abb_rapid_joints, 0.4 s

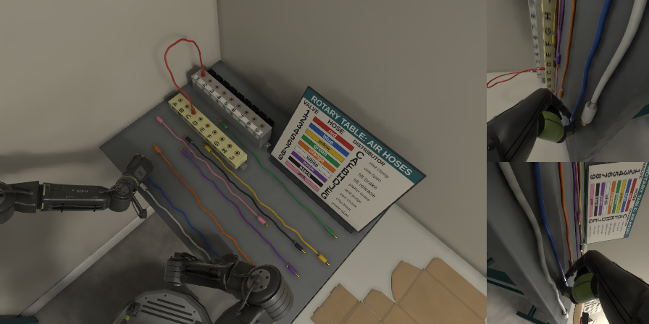R joints 89 31 -132 117 54 -110 108, 350 -304 13, -35 -65 -68, 88 -47 0, 2, tips 15 36 125, 15 63 127, 7 43 74, -10 40 66, -21 39 59. L joints 84 20 -120 83 22 -62 52, 628 153 13, 40 62 -68, -84 54 0, 3, tips 15 -33 125, 15 -59 126, 6 -44 74, -10 -40 66, -22 -39 60. Torso joints 457. Base. Camera 287 -318 1034, 41 10 -91, 26 -97 1
T_ROB_R: MoveAbsJ [88.7,31.1,-131.5,117.4,54.5,-110.3,108.1], vmax, fine, tool0;
T_ROB_R: g_MoveTo 2.3;
T_ROB_R: Set_thumb [14.6,35.8,124.7];
T_ROB_R: Set_index [15.0,62.8,126.5];
T_ROB_R: Set_middle [6.5,43.5,74.1];
T_ROB_R: Set_ring [-9.9,40.1,66.0];
T_ROB_R: Set_little [-21.5,39.2,59.4];
T_ROB_L: MoveAbsJ [84.4,20.1,-120.1,82.5,21.6,-62.2,51.7], vmax, fine, tool0;
T_ROB_L: g_MoveTo 3.2;
T_ROB_L: Set_thumb [14.8,-33.3,125.1];
T_ROB_L: Set_index [15.5,-59.4,126.4];
T_ROB_L: Set_middle [6.5,-43.5,74.5];
T_ROB_L: Set_ring [-9.9,-39.9,66.5];
T_ROB_L: Set_little [-21.5,-39.1,60.1];
Set_torso [456.7];
Set_base [0.0,0.0,0.0];

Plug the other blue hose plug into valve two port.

T_ROB_R: MoveAbsJ [89.0,31.1,-131.1,117.9,55.0,-110.3,108.1], vmax, fine, tool0;
T_ROB_R: g_MoveTo 0.0;
T_ROB_R: Set_thumb [18.8,69.0,108.3];
T_ROB_R: Set_index [22.6,26.8,108.1];
T_ROB_R: Set_middle [6.5,43.5,71.1];
T_ROB_R: Set_ring [-9.9,40.1,63.0];
T_ROB_R: Set_little [-20.5,39.2,56.4];
T_ROB_L: MoveAbsJ [84.7,20.1,-120.0,83.1,22.3,-62.7,51.4], vmax, fine, tool0;
T_ROB_L: g_MoveTo 0.0;
T_ROB_L: Set_thumb [19.9,-70.9,105.4];
T_ROB_L: Set_index [23.7,-21.4,103.7];
T_ROB_L: Set_middle [6.5,-43.7,69.8];
T_ROB_L: Set_ring [-9.8,-39.9,61.7];
T_ROB_L: Set_little [-20.3,-39.6,55.4];
Set_base [0.3,0.0,0.0];
